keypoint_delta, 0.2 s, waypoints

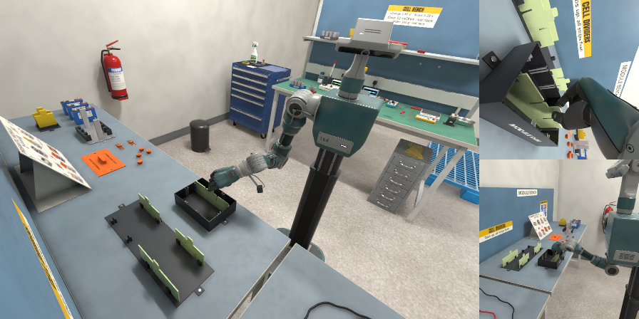R -66 635 703, -59 75 30, -67 -23 -71, 0, tips 15 40 124, 16 57 126, 6 45 62, -10 43 56, -22 42 51. Base. Camera 720, 5 56 83, 100 -8 0

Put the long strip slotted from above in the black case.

R500495500506502507492497493t501488499i499510499m500499504r500499504l500498503
